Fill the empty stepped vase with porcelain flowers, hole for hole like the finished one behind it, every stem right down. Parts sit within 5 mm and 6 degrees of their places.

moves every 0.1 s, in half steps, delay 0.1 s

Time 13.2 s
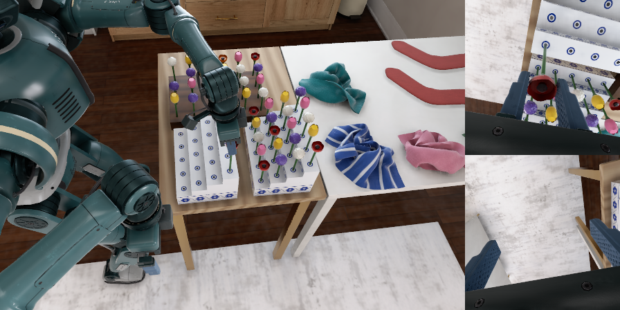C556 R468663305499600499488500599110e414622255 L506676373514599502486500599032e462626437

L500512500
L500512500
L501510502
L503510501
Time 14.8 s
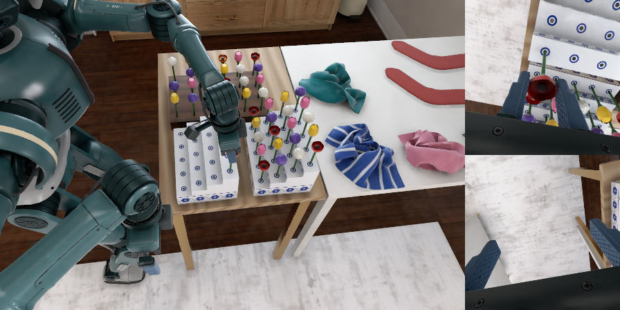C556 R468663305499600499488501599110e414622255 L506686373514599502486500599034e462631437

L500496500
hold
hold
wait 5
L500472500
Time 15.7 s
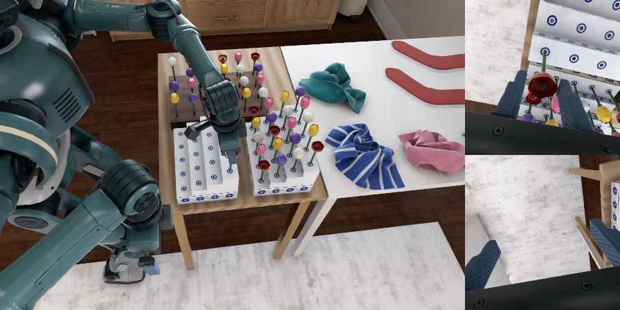C556 R468663305499600499488501599110e414622255 L506686373514599502486500599039e462631438

L501448502500500500505
L502444508
L505458522500502500500
L514474553
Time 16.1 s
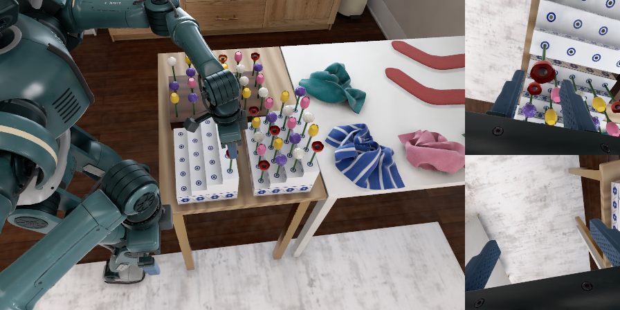C556 R468663305499600499488500599110e414622255 L507678374514599502486500599044e462626438

L524490585500504500500
L529500602
L530506606500502500500
L531512608500502500500
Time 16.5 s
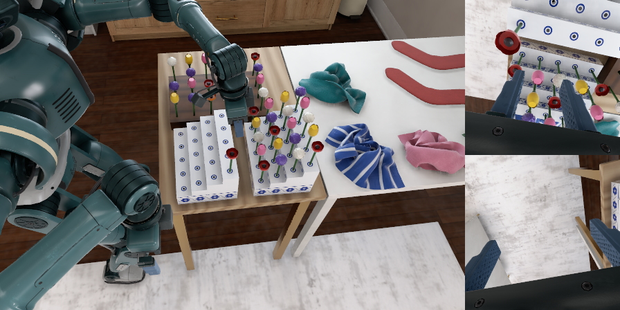C556 R468663305499600499488500599110e414622255 L511674390514599501488501599044e462625451

L533516607500504500500
L535520606
L536522603502502499500
L538526602502504499500
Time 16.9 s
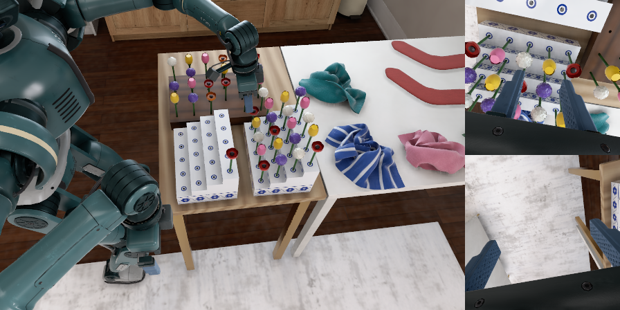C556 R468663305499600499488500599110e414622255 L518678413514599500490501600044e459627467

L541530600
L543536599500502500500
L541540596500502500500
L535546583500502500500
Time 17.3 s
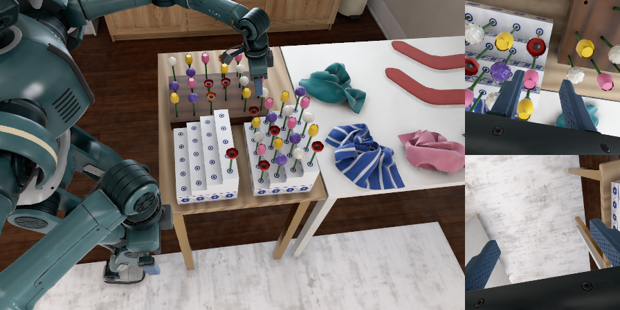C556 R468663305499600499488500599110e414622255 L527684435514599501493500600044e456631475

L528548567502502499500
L517544541502502499500
L508532516
L503518505
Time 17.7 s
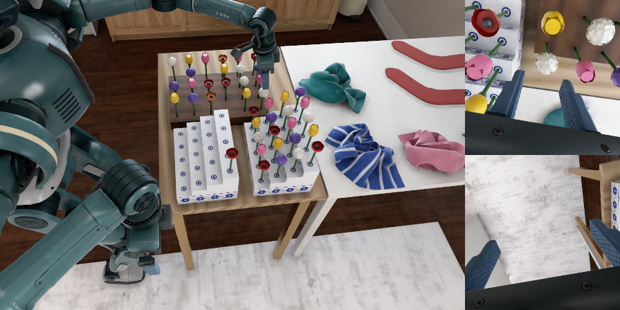C556 R468663305499600499488501599110e414622255 L533694450514599501495500600044e455636477

hold
hold
hold
L501526497500502500500
L501550497
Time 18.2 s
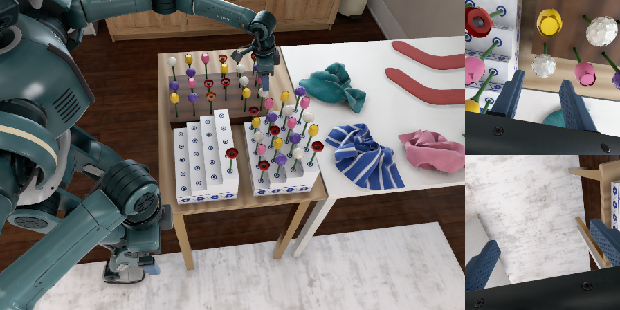C556 R468663305499600499488501599110e414622255 L533696450514599501495500600044e455638477

L500556500
L501544502
L500526500
L499508498
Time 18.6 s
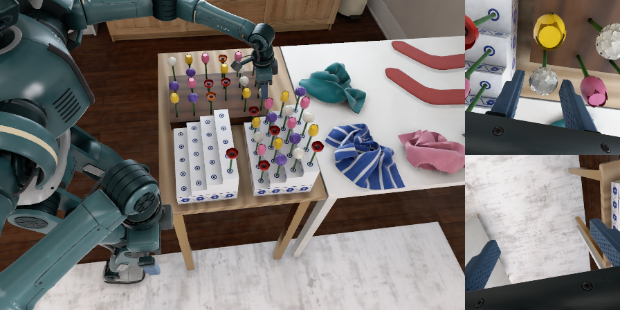C556 R468663305499600499488501599110e414622255 L533707450514599501496500600044e455643475

hold
L498500501500500500480
hold
hold
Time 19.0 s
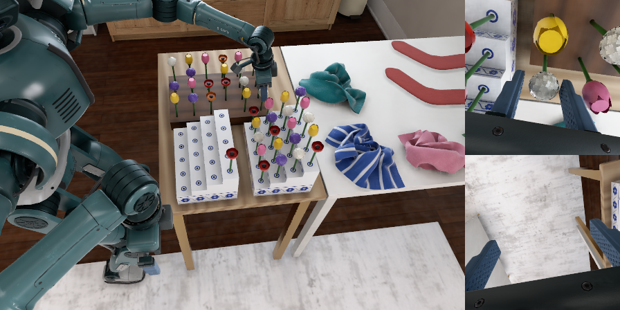C556 R468663305499600499488501599110e414622255 L533708450514599501496500600043e455643475

hold
hold
hold
L500484500
L500468500500500500490
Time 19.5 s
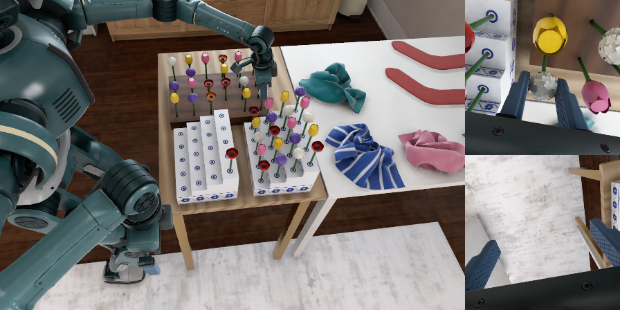C556 R468663305499600499488501599110e414622255 L533708450514599501496500600031e455643475

L500460500
L500458500
L500458500
L502452499
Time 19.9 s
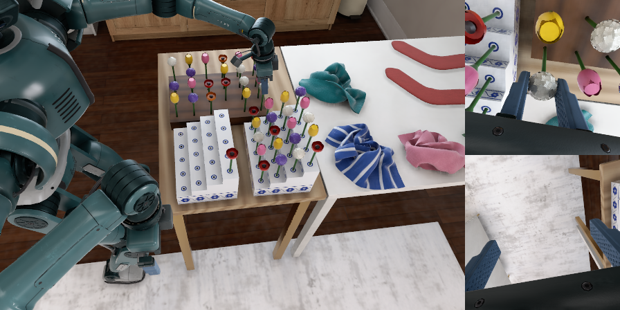C556 R468663305499600499488501599110e414622255 L533700450514599501496500600031e455639476

L499432498
L495412496
L483404480500498500500
L466408461500496500500
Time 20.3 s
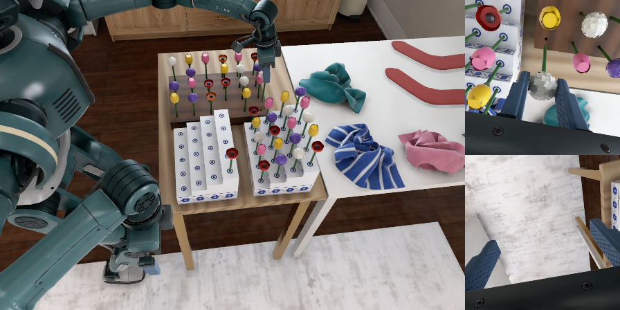C556 R468663305499600499488501599110e414622255 L533685450514599501496500600031e455632477

L451426444
L439444430501498502500
L432460422499498503500
L431470419498498501500
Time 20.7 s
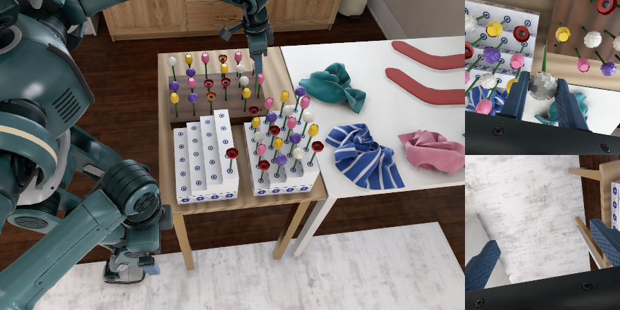C556 R468663305499600499488501599110e414622255 L523669438514599501493500600031e453624479

L429480415
L431484414500498500500
L433488411
L438492408499498503500
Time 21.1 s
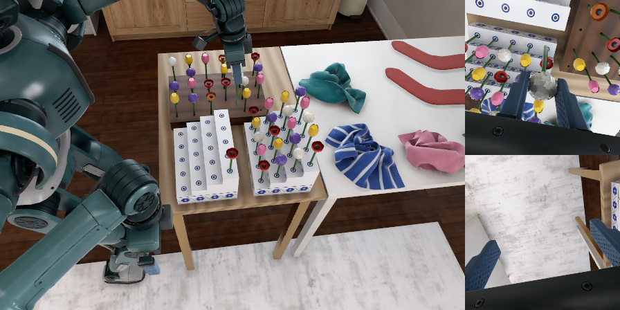C556 R468663305499600499488501599110e414622255 L508664420515599501492500600031e454621478

L446500402499496503500
L454506400
L470516399500498500500
L483528394
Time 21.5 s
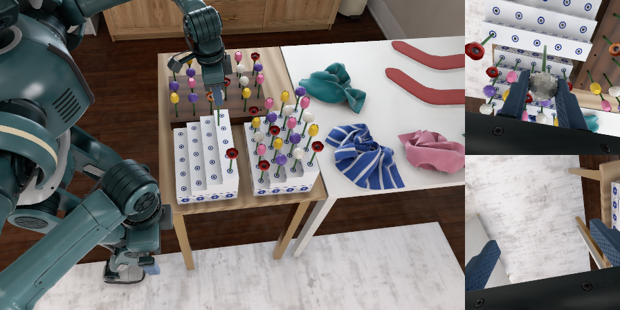C556 R468663305499600499488501599110e414621255 L496663399514599502489500599031e458619466

L496538398498498501500
L503544406
L503548428499498498500
L504548455499496498500
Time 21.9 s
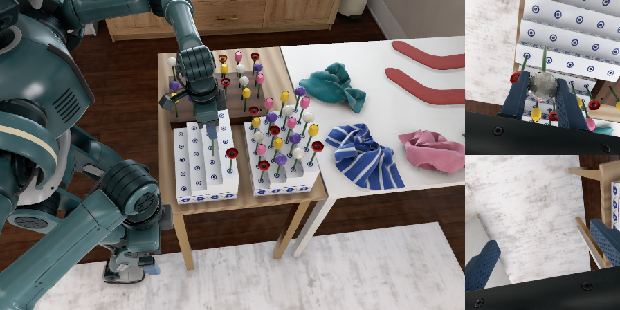C556 R468663305499600499488501599110e414621255 L494671377513599502488500599031e461622447

L503544480
L502536495
L498518501
L498506501
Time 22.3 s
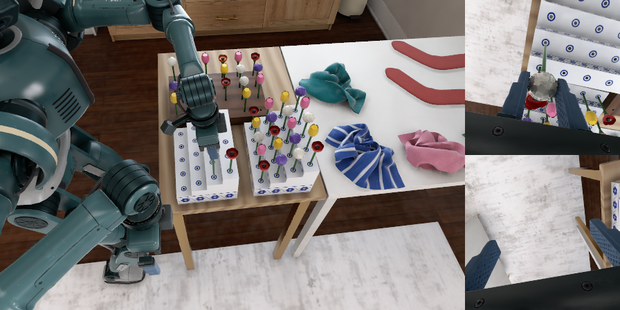C556 R468663305499600499488501599110e414622255 L494680371514599502486500599031e462627441

hold
hold
L500502500
L503506501
L503510501
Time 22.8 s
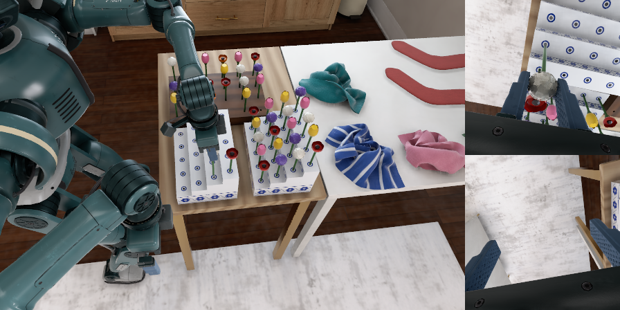C556 R468663305499600499488501599110e414622255 L494681371514599502486500599031e462627441

L502512499
L500512500
L500510500
L500510500
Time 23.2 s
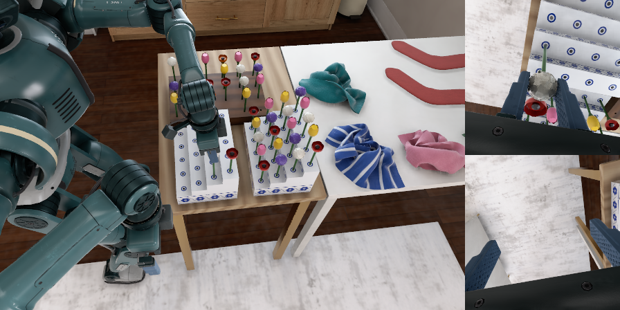C556 R468663305499600499488500599110e414622255 L495684371514599502487500599031e462628441

L500512500
L500512500
L500512500
L500512500
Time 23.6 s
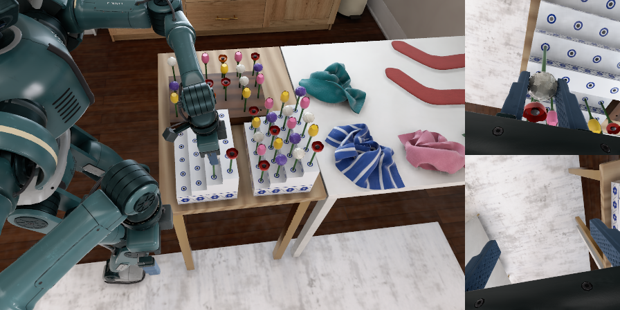C556 R468663305499600499488501599110e414622255 L495686371514599502487500599031e462630441

L500510500
L500510500
L501512502
L501512502
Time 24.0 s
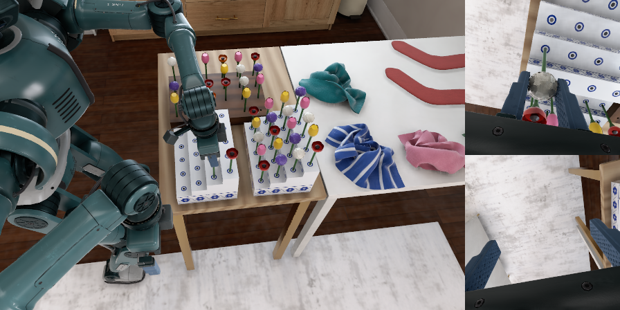C556 R468663305499600499488501599110e414622255 L495689371514599502487500599031e462631441

L500510500
L500510500
L500512500
L500512500
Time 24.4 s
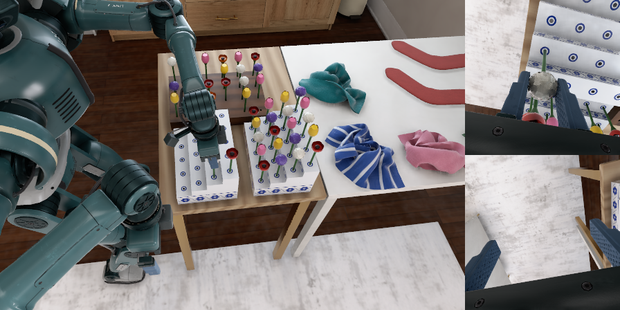C556 R468663305499600499488501599110e414622255 L495691371514599502487500599031e462632441

L500510500
L501510502500500500510
L501506502500500500507
L500502500
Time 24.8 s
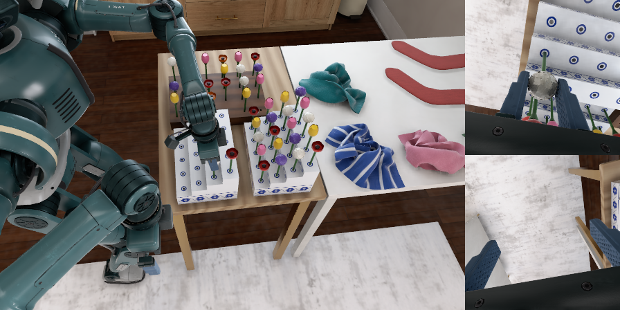C556 R468663305499600499488501599110e414622255 L495694371514599502487500599037e462633441

hold
hold
hold
L500474500
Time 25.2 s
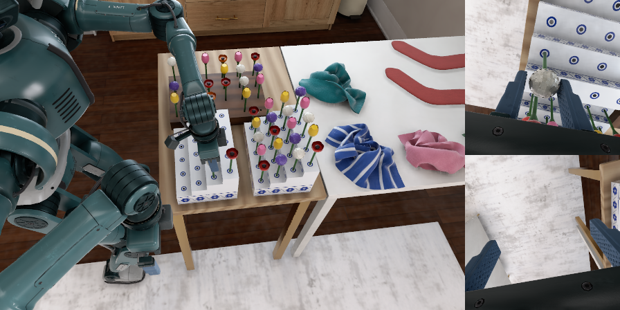C556 R468663305499600499488501599110e414622255 L495694371514599502486500599038e462634441

L501448502500500500506
L499442507
L493452517
L484464547
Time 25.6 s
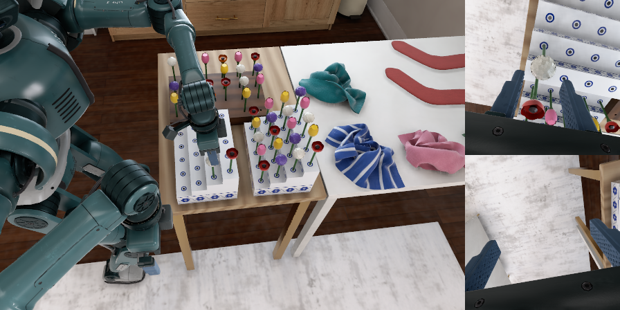C556 R468663305499600499488500599110e414622255 L494684372514599502487500599044e462629442

L473478577
L469494593
L468504598
L470512599e474500597
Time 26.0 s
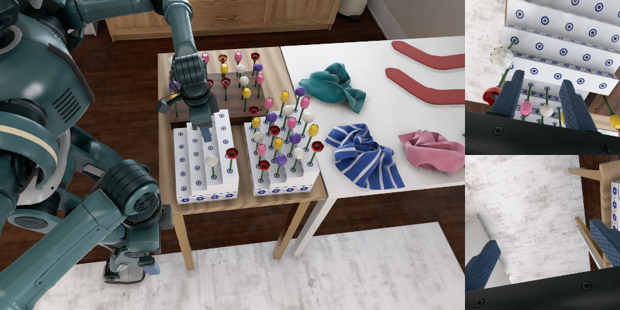C556 R468663305499600499488500599110e414622255 L489680389514599501487501599044e461626458

L470518599e467502596
L470520599
L472522598
L475526599
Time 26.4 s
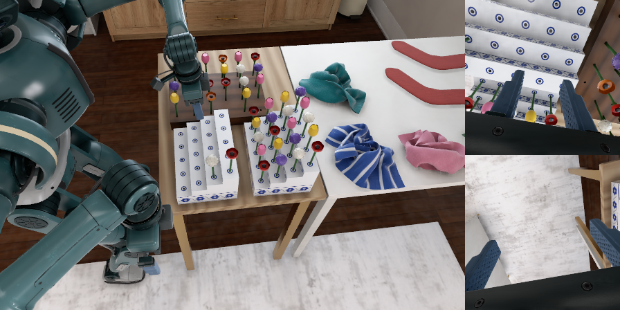C556 R468663305499600500488500599110e414622255 L482684410514599501486501599044e454627479

L474528597502500499500
L476528596
L476528592
L481528575
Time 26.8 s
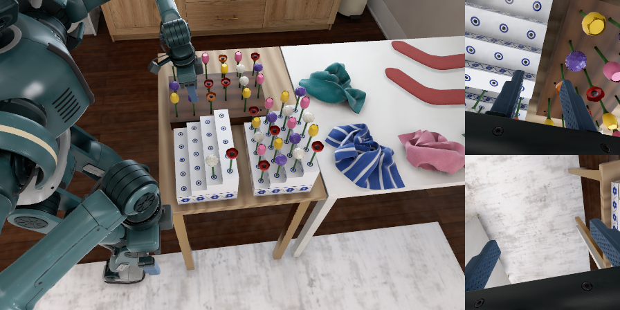C556 R468663305499600500488500599110e414622255 L477690431514599501487500599044e441631498

L486526559
L491524534
L496520513
L499512503
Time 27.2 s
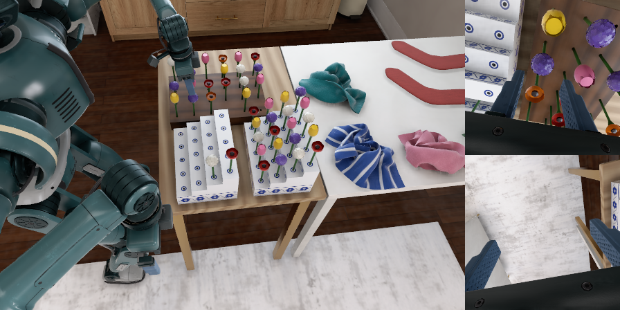C556 R468663305499600499488500599110e414622255 L474695442514599501487500599044e430634507

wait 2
L500500500
L500504500
L501526497
L503548496e508514494
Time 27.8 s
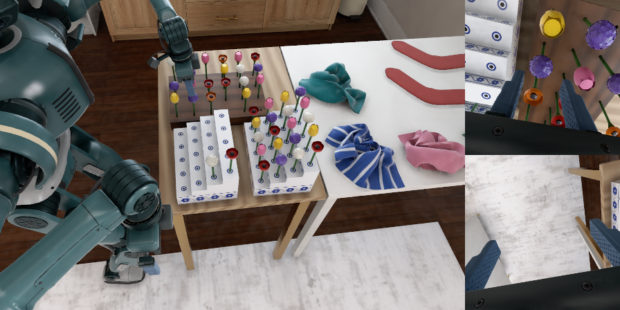C556 R468663305499600499488501599110e414621255 L474696442514599502487500599044e430634507

L501552497
L499542498
L500524500
hold
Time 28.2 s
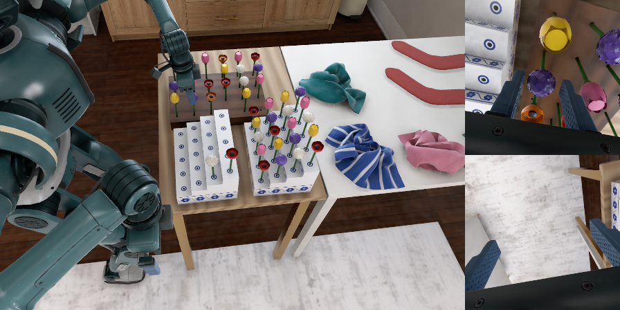C556 R468663305499600499488501599110e414622255 L474706442514599502487500599044e431638506

hold
L500500500500500500479
hold
hold
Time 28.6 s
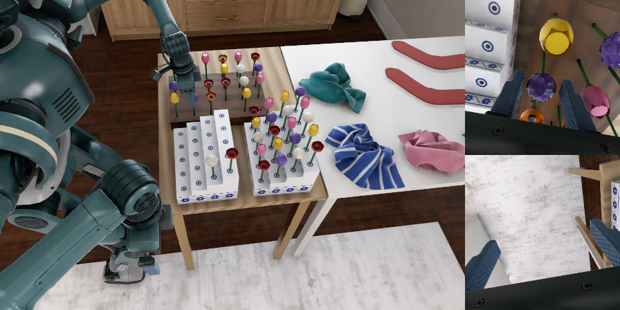C556 R468663305499600499488501599110e414621255 L474707442514599502487500599039e431639506

hold
hold
hold
L500484500500500500490
L500470500
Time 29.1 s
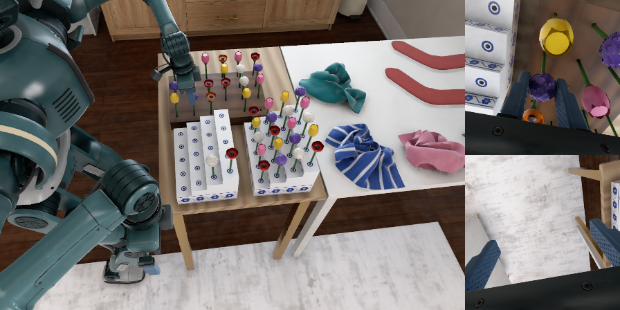C556 R468663305499600499488501599110e414621255 L474708442514599502487500599031e431639506

L500464500
L500464500
L500462500
L499460498
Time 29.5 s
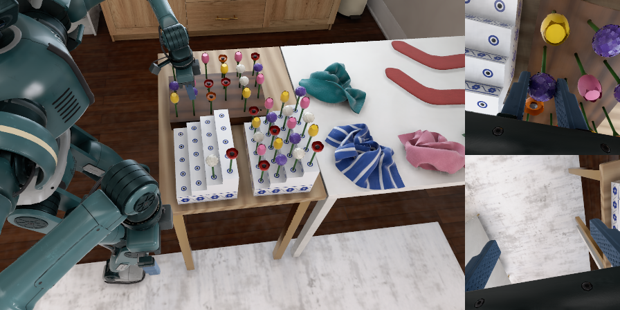C556 R468663305499600499488501599110e414622255 L474700442514599502487500599030e431636507

L500448491
L501438477
L506442447
L511456418e563468443
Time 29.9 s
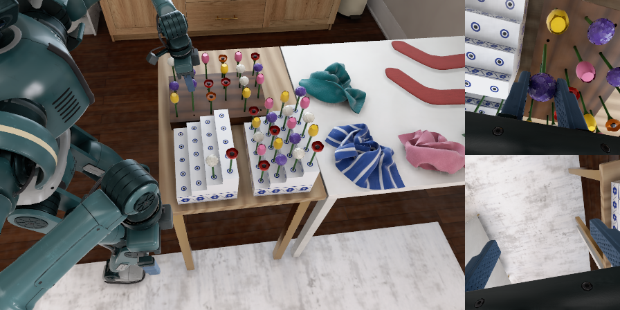C556 R468663305499600499488501599110e414621255 L474689440514599502487500599030e432631506

L512472401
L512484397
L512490397
L513494396
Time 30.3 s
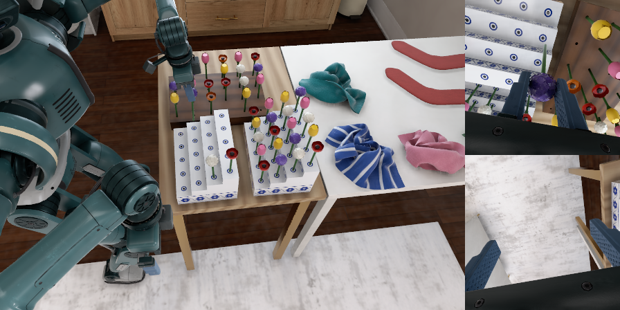C556 R468663305499600499488501599110e414622255 L476682420514599502486500599030e447626490

L513496396
L513498396
L513500396498500501500
L513500396
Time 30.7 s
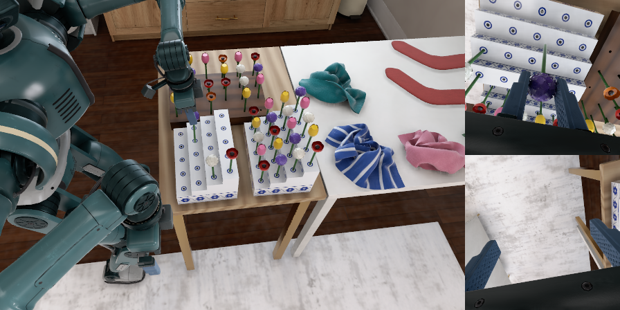C556 R468663305499600499488501599110e414622255 L479681397514599503486499599030e458625469

L514504402
L515508411
L510514434
L506520456
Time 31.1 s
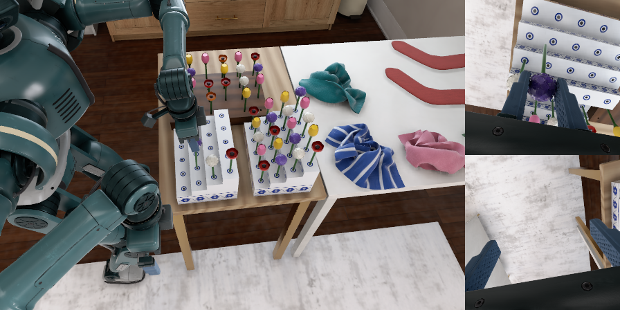C556 R468663305499600499488501599110e414622255 L482682376513599502486500599030e462626448

L503524480
L502526495
L503516501
L501506502
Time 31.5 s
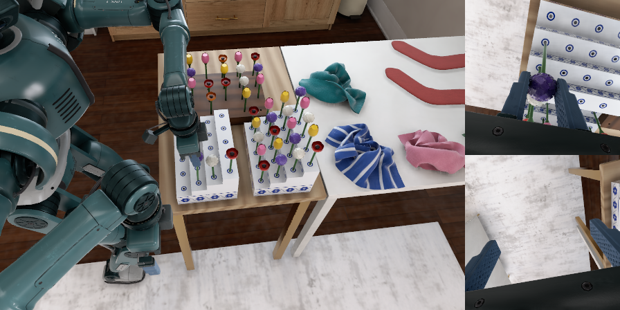C556 R468663305499600499488501599110e414622255 L483687370514599502486500599030e462629442

hold
hold
hold
L500504500
L500510500
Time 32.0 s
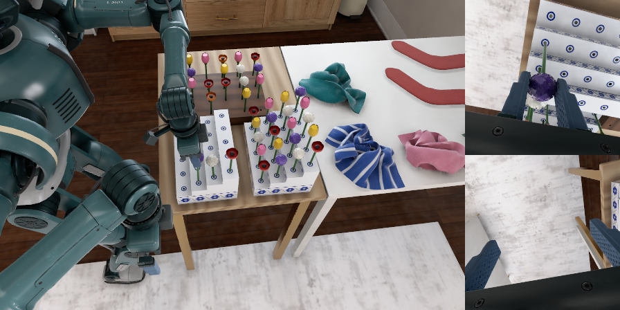C556 R468663305499600499488501599110e414622255 L483688370514599502486500599030e462629443

L499512498
L500512500
L500510500
L500510500
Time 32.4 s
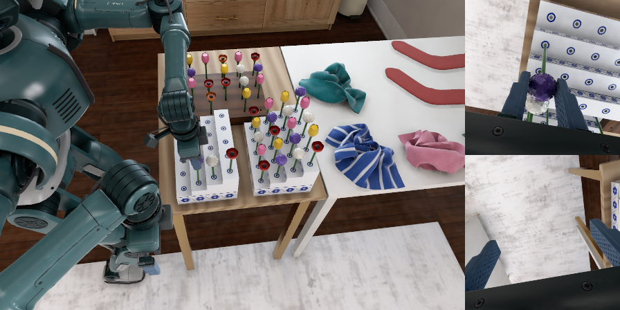C556 R468663305499600499488500599110e414622255 L483690370514599502486500599030e462630443

L500512500
L500512500
L502510499
L500510500
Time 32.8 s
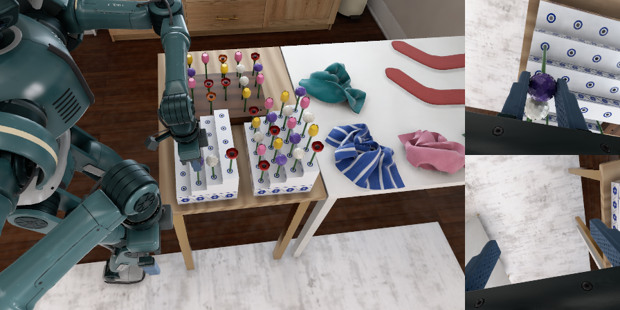C556 R468663305499600499488501599110e414622255 L483693370514599502486500599030e462631442

L500512500
L501512502
L501512502
L500512500
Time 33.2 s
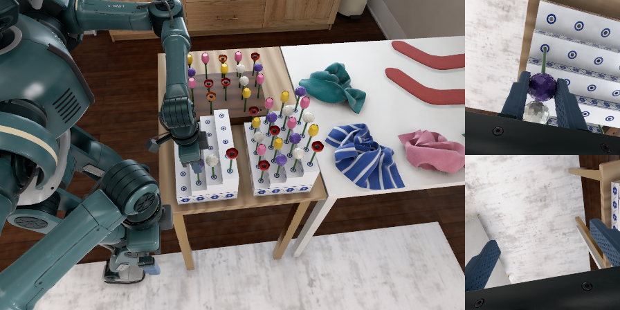C556 R468663305499600499488501599110e414622255 L484695370514599502486500599030e462633442

L502510499
L502510499
L500512500
L500512500
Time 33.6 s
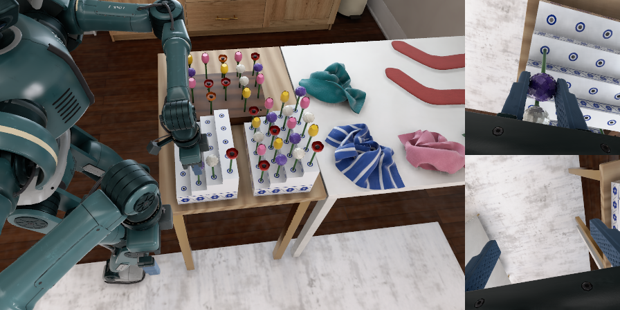C556 R468663305499600499488501599110e414622255 L484698370514599502487500599030e462634442

L501510502
L501510502500500500510
L503506501500500500508
hold
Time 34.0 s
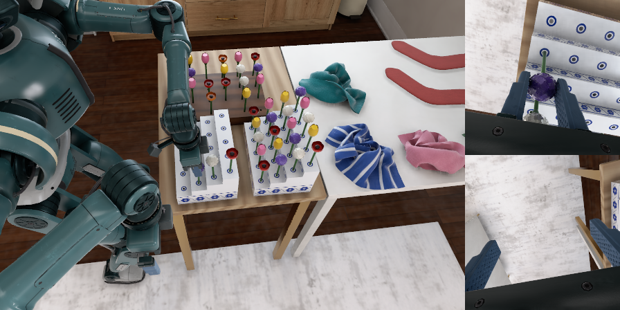C556 R468663305499600499488501599110e414622255 L484700370514599502487500599035e462635442

hold
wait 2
L500472500
L498444501500500500506
L498436513
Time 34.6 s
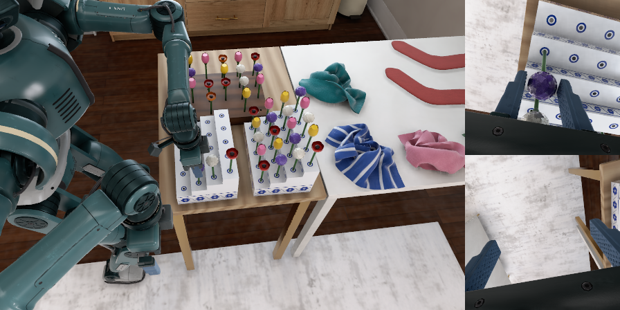C556 R468663305499600499488501599110e414622255 L484698370514599502487500599038e462634442

L499440528
L497454556
L497470585
L497486598
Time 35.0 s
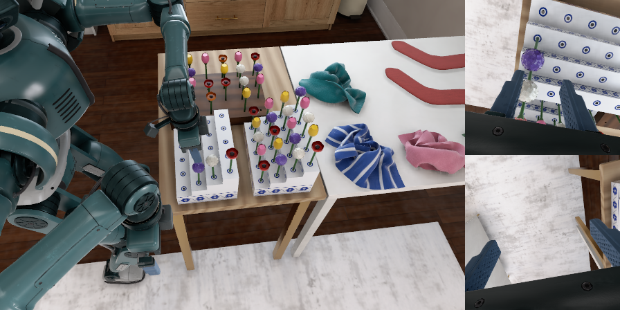C556 R468663305499600499488500599110e414622255 L483685376514599502486500599044e462627449

L497498603
L496504604
L496508604502500499500
L496510604
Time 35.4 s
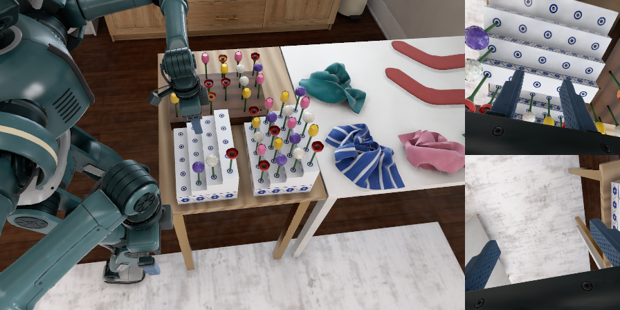C556 R468663305499600500488500599110e414622255 L483684398514599501486501599044e457627471

L496510601
L499512602
L500512604e441502578
L502512603
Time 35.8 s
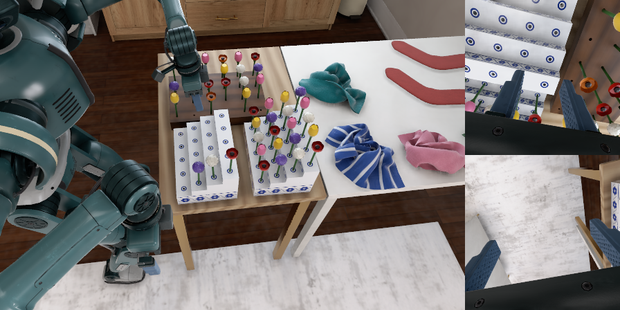C556 R468663305499600500488500599110e414622255 L482686421514599502487500599044e447629490

L505514601
L510518601
L514518596
L519522585
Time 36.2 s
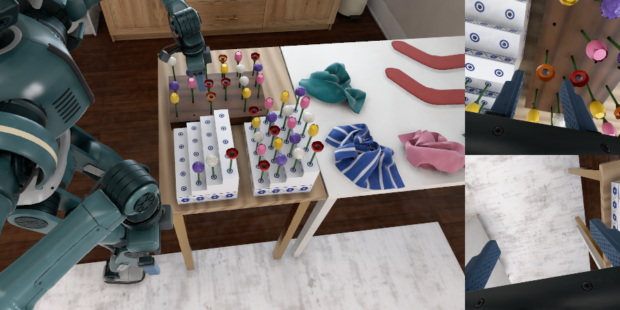C556 R468663305499600499488500599110e414622255 L483689443514599502487500599044e433630505

L519526571
L514526544
L507522521
L504514507
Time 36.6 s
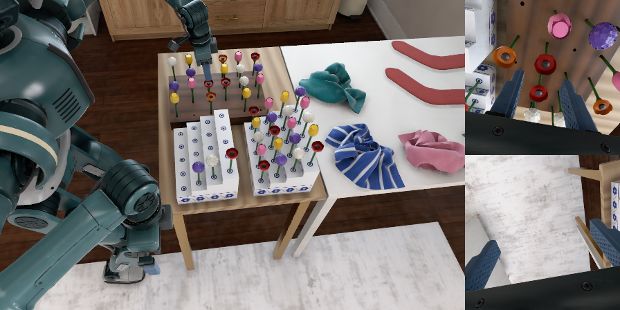C556 R468663305499600499488500599110e414622255 L486694458514599502487500599044e426633510

hold
hold
hold
L499524498
